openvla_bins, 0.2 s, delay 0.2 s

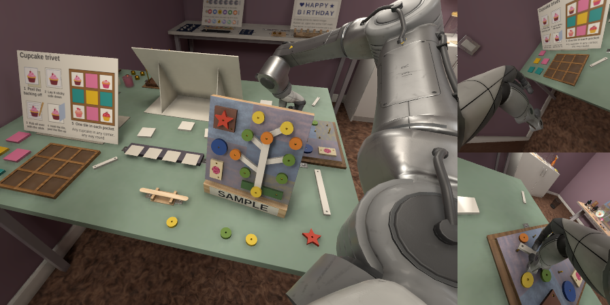R 227 -128 848, 0 75 67, 91 -27 31, 1, tips 18 39 122, 19 64 124, 7 48 70, -11 46 62. L -521 62 345, 0 75 67, 72 46 -52, 24, tips 15 -23 122, 17 -79 123, 6 -47 80, -11 -43 71. Base. Head -36 42. Camera 520, 0 -75 -67

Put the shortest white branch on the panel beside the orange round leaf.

129 131 131 128 128 128 0 128 128 128 128 128 128 128 128 128 128 128 128 128 128 128 128 128 128 59 128 128 128 128 128 128 128 128 128 128 128 128 128 128 128 128 128
